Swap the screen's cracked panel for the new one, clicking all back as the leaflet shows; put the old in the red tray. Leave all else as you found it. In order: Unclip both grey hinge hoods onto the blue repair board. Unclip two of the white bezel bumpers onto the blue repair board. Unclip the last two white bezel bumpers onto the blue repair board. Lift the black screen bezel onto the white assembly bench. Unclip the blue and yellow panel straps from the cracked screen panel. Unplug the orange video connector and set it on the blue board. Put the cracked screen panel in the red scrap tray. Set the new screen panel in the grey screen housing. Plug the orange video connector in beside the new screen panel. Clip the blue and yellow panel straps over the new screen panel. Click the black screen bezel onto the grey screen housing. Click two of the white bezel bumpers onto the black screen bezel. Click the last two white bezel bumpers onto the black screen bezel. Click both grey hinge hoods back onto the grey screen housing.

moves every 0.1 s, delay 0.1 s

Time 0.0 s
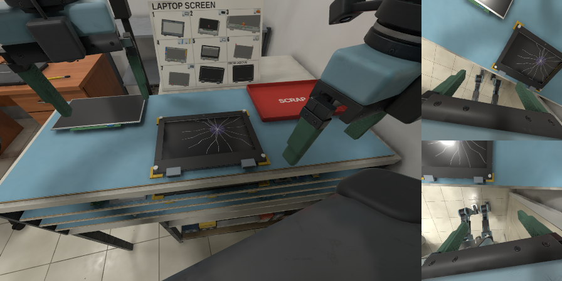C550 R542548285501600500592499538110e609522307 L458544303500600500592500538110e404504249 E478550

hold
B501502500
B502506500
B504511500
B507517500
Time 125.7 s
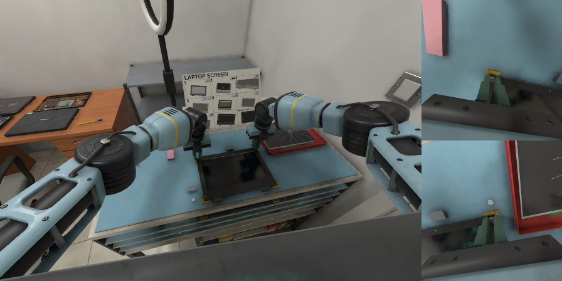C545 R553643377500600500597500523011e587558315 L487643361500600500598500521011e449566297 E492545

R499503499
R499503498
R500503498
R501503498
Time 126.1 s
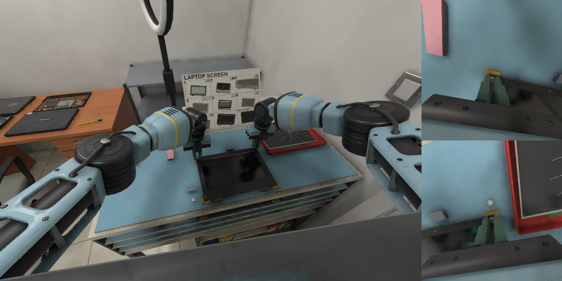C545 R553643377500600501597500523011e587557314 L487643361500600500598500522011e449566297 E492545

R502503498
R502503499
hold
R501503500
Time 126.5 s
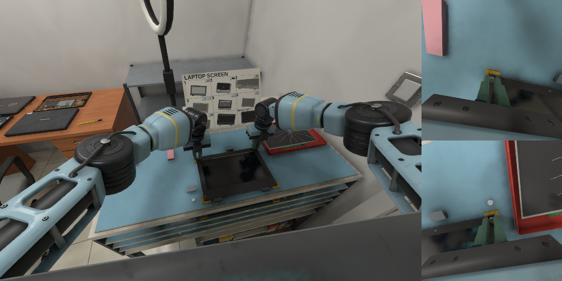C545 R553643377500600501597500523011e588557314 L487643361500600500598500521011e449566297 E492545

R501505500
R500506500
R500507500
hold
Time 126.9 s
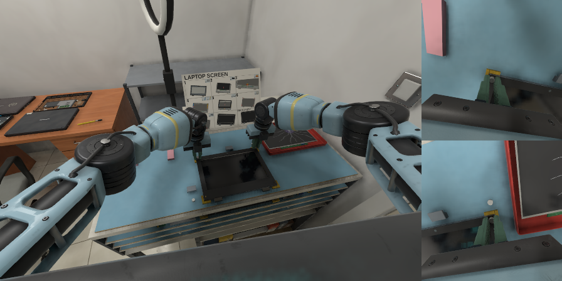C545 R553643377500600500597500523011e587558315 L487643361500600501598500522011e449566297 E492545

hold
R501504499
R501503499
R501502500e500497501
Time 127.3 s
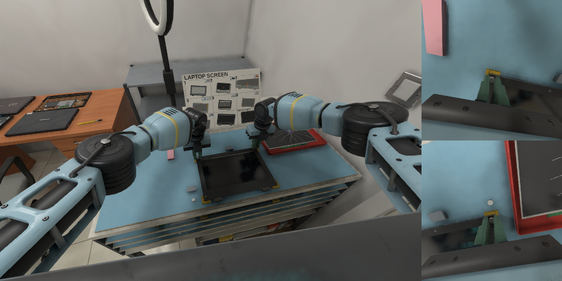C545 R553643377500600501597500523011e587558315 L487643361500600500598500521011e449566297 E492545

R502502500e499498501
R501502501
R500502501
hold
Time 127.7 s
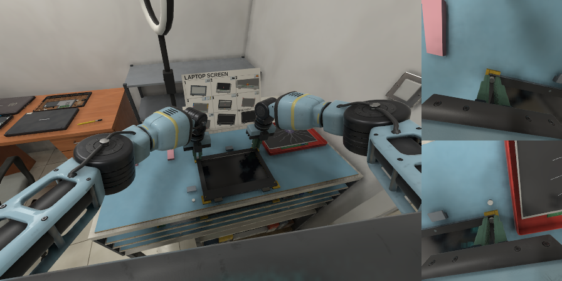C545 R553643377500600500597500523011e587557315 L487643361500600500598500522011e449566297 E492545

R499502500
R499502499
R499502498
R500502498
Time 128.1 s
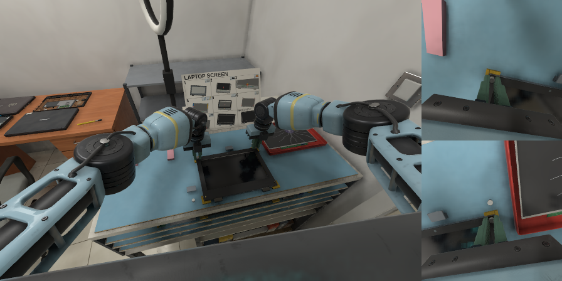C545 R553643377500600501597500523011e587557315 L487643361500600500598500522011e449566297 E492545

R501502498
hold
R502501501
R501501501
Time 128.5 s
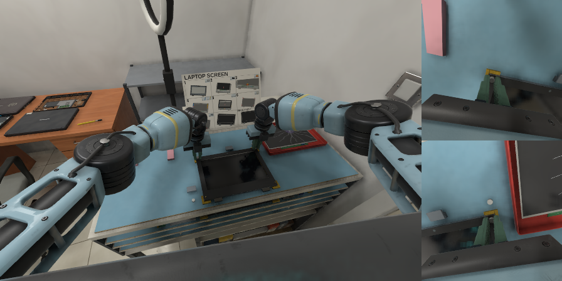C545 R553643376500600501597500523011e588557314 L487643361500600500598500522011e449566297 E492545

hold
R500503501
R500504501
R500504501
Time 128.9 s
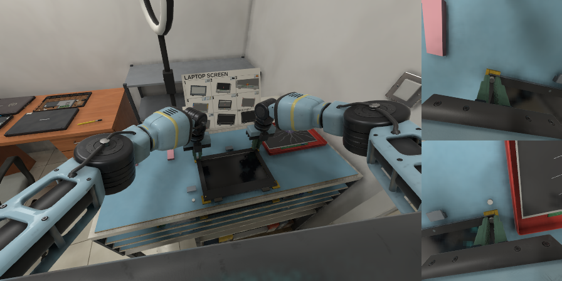C545 R553644376500600500597500523011e587557315 L487643361500600500598500522011e449566297 E492545

hold
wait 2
R500503501500500500510 L500502500500500500510
R500503501500500500508 L500502500500500500508
hold
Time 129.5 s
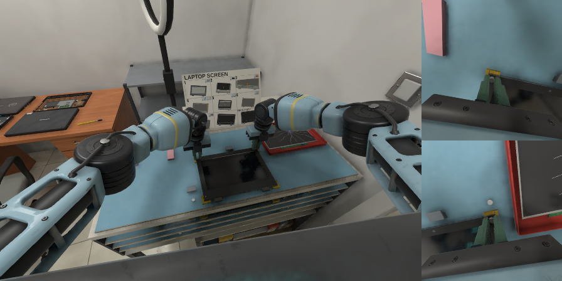C545 R553644377500600500597500523012e587558315 L487643361500600501598500522016e449566297 E492545

hold
R500497499 L499497500
R500492499 L500492500
R500491500 L500490500
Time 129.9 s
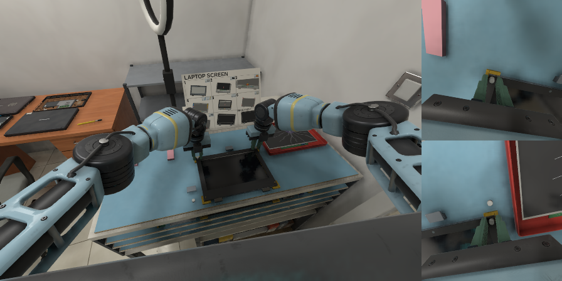C545 R553644376500600500597500523019e587557314 L487643361500600501598500522019e448566297 E492545

R500494500 L501494500
hold
hold
hold
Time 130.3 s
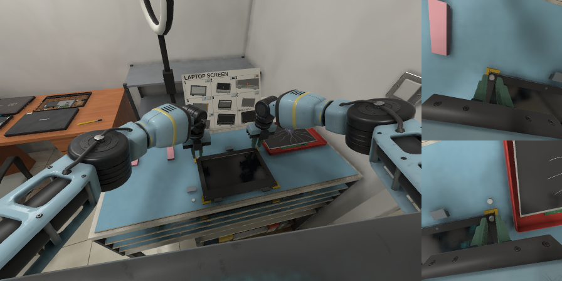C545 R553641376500600500597500523019e588556314 L487640361500600501598500522019e447564297 E492545

R500500500500500500481 L500500500500500500481
hold
R500501500
hold
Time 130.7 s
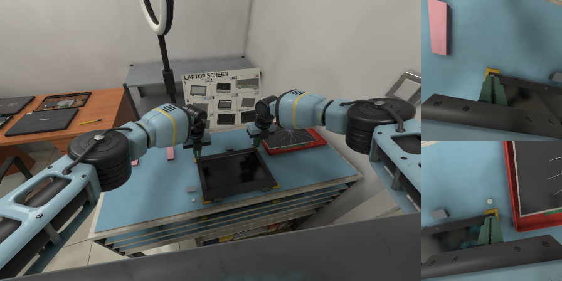C545 R553641376500600500597500523000e588556314 L487640361500600501598500522000e447564297 E492545

R499503500 L500503500
R500507500 L500507499
R500510500 L500510499
R500510500 L500511500
